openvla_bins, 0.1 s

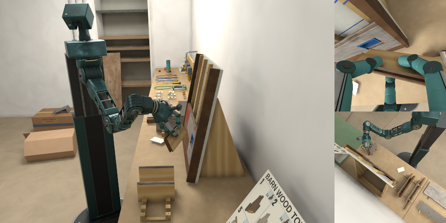R 34 87 1116, 50 71 49, -65 68 -33, 28, tips 0 -24 152, 22 13 153, -15 9 157. Base. Camera 1589, -2 -94 -34

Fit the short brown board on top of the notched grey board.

133 119 138 125 116 120 23 128 128 128 128 128 128 128 128 128 128 128 128
